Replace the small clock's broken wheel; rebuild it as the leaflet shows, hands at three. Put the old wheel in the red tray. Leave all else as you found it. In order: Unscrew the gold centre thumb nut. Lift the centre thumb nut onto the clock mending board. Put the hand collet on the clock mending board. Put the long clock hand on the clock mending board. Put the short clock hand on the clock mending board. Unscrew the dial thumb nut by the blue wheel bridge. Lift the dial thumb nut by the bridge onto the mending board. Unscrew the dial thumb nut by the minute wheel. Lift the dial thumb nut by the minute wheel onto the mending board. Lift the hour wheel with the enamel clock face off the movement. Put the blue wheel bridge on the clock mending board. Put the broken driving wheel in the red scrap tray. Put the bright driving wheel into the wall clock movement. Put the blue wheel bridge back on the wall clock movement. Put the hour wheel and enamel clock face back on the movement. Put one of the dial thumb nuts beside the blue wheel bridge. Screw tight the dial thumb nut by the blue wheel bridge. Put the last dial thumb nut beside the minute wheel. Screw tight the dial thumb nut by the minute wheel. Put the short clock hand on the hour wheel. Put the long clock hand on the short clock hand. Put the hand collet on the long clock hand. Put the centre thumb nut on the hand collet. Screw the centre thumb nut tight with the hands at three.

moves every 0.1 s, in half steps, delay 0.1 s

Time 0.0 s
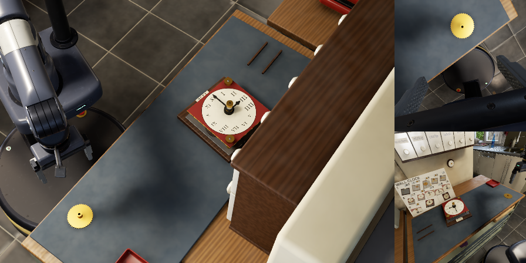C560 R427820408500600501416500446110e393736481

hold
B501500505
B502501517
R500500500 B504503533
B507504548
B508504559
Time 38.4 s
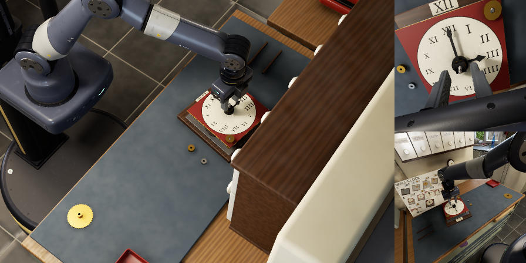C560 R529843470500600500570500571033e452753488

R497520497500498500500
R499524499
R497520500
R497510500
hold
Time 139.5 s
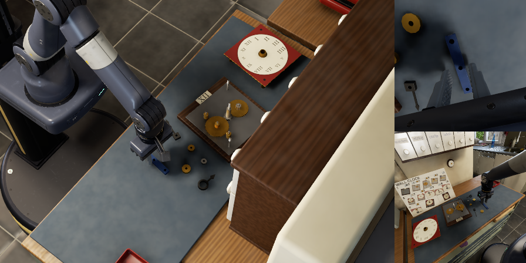C560 R477861437500600501430501429029e429743474

R497520500
hold
hold
R499500501500498500482
hold
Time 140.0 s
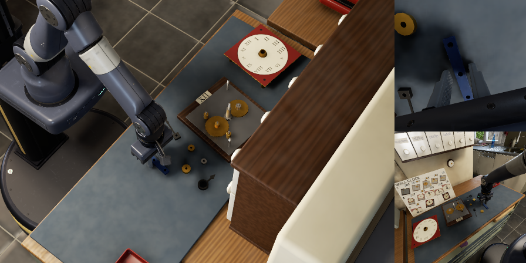C560 R477865437500600501430501429029e432745473

hold
hold
R499494499
R499478499500500500494
R497462500
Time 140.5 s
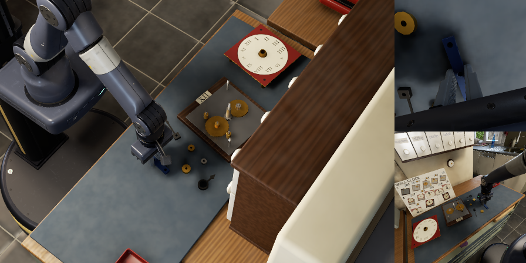C560 R477865437500600501431501428016e432745473

R499470501
R499486501
hold
hold
R506474503
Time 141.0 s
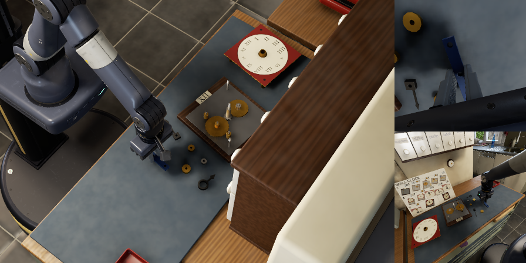C560 R477860437500600501431501428016e429743475

R516448509500502500500
R542444525
R571456541
R586476548
R592490554
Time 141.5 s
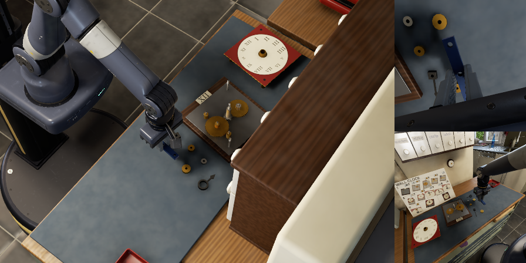C560 R486849442500600500430500428016e429742480

R593498555
R590500553
R593500552
R587502550
R561512537
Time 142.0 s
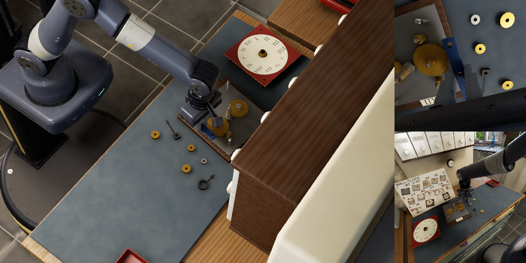C560 R511848457499600500430500428016e443748483

R533520520
R515514508
hold
hold
hold
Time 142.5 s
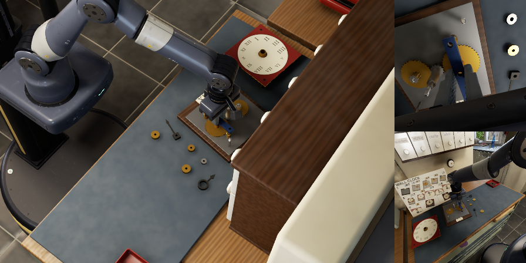C560 R521852462500600501430500428016e450753484

R496498499500502500500
hold
R496500499
R496502499
R499504499
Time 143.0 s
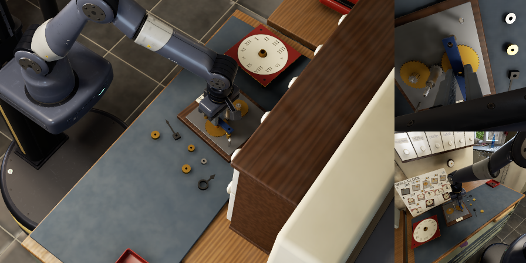C560 R521852462500600501429500429016e450753484

R499504499
R497504500
R497506500
R497508500
R499508499
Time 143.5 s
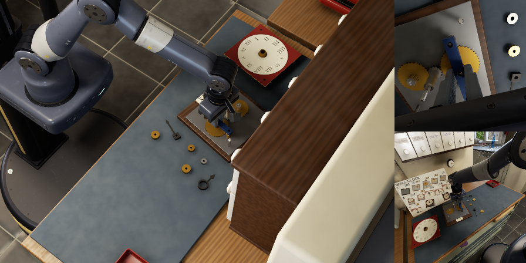C560 R521854462500600501429500429016e451753484

R497506500
R497504500
hold
hold
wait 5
R496500499500500500515
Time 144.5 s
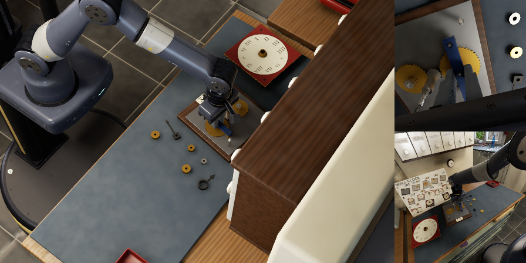C560 R521856462500600501429500429016e452754484

hold
hold
hold
hold
hold
R499476501
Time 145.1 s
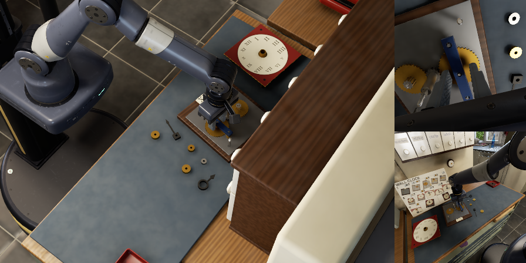C560 R520856462500600501429500429031e452754484

R499454501
R497442500
R497442500500498500504
R505446510500492500500
R514452526500484500500
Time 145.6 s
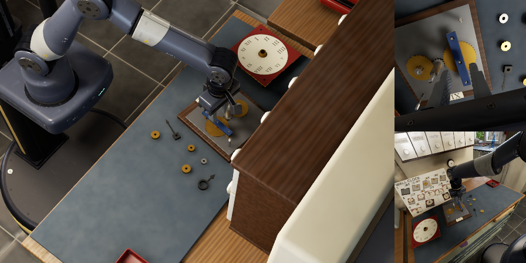C560 R521843463500600500431500428034e448751485

R529472554500474500500
R543488580500466500500
R551498593500464500500
R552498594501464499500
R551498593501464499500
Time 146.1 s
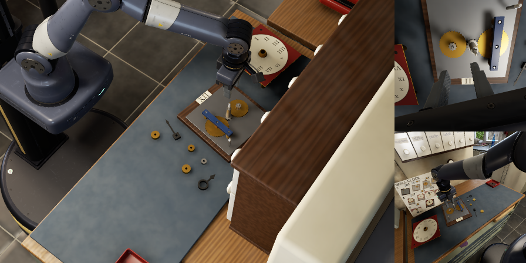C560 R530838479499600500450500413035e451752492

R552498594501464499500
R552500594500464500500
R551500593500464500500
R551502593501464499500
R549506591501464499500
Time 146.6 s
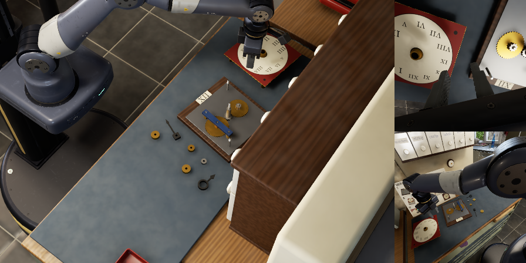C560 R546838507499600500486500401035e463761502

R545528581501464499500
R537548566501464499500
R523552540500464500500
R508544518499466499500
R500524503500480497500
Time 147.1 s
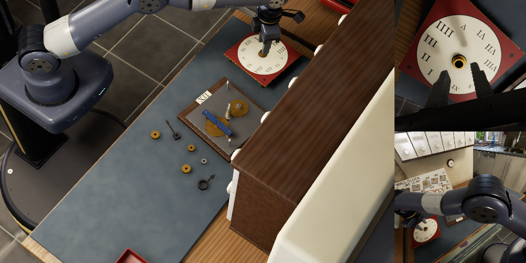C560 R556849525499600500520500402035e474777512

hold
hold
R497498500
R497500500
R497510500
R496520499
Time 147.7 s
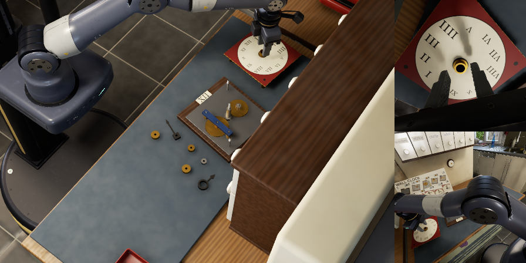C560 R556851525500600500526500403035e474777512

R497524497
R499520499
R497512500
R497502500
hold
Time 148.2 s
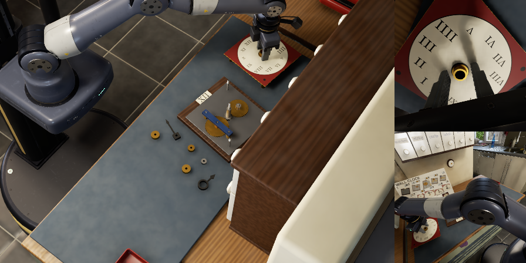C560 R556856525500600500526500403035e475779513

R499496499500498500475
hold
hold
R497498500
hold
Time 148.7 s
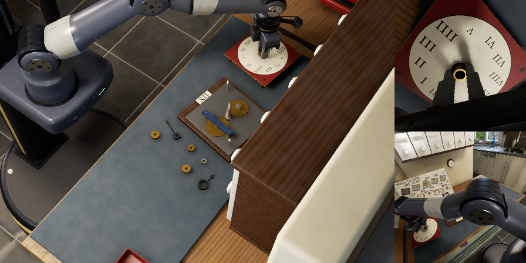C560 R556856525500600500527500404020e475779512

hold
R497496500
R497482500
R497468500
R497466500
R499468499
R499464499
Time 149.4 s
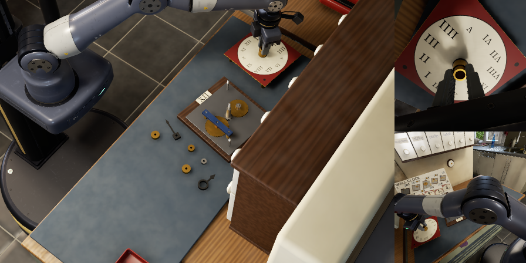C560 R556851525500600500527500404019e474777512

R497460500
R496472499
R497486500
hold
hold
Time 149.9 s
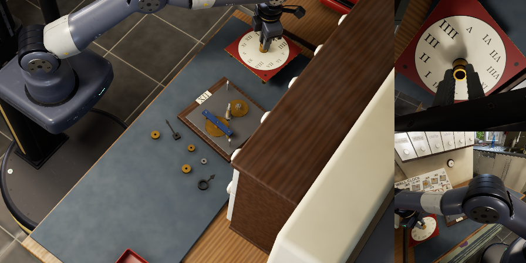C560 R556845525500600500527500404019e473776512

R496474496
R492450490
R485434472
R472434453
R463446434
R457466423
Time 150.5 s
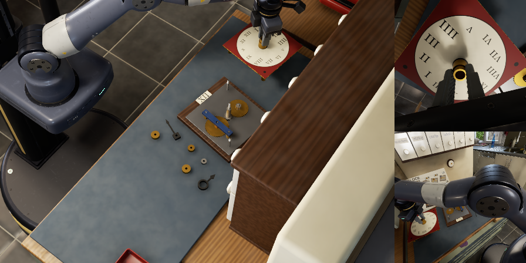C560 R553834519500600500527500404019e469770509

R455482416
R454490414
R452494410
R453496412
R454496414
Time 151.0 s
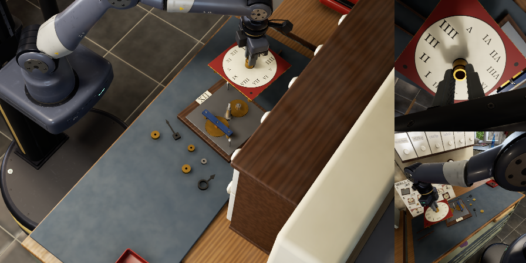C560 R542830496500600501527500404019e458757499

R454494414
R455496419
R458500427
R472508450
R483514474
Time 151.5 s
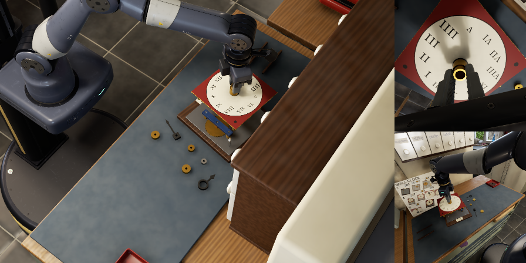C560 R531830474500600501527501404019e450751490

R492510490
hold
hold
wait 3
R496498499
R496502499
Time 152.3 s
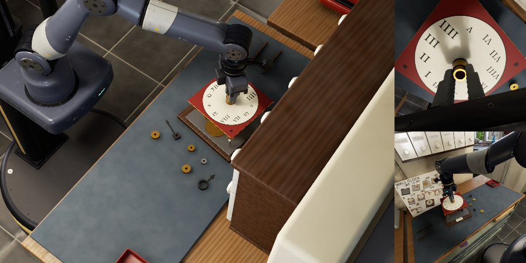C560 R529833470500600500527500404019e450751489

R496502499
R496502502
R497504500
R497506500
R497508500
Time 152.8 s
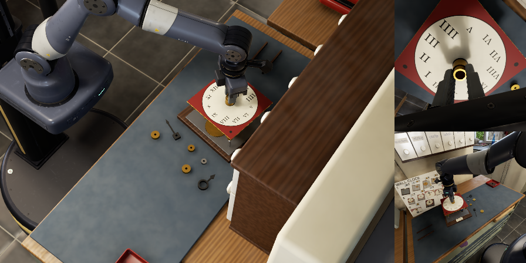C560 R529835470500600500527500404019e450752488

R497506500
R497506500
R497506500
R497508500
R499506499
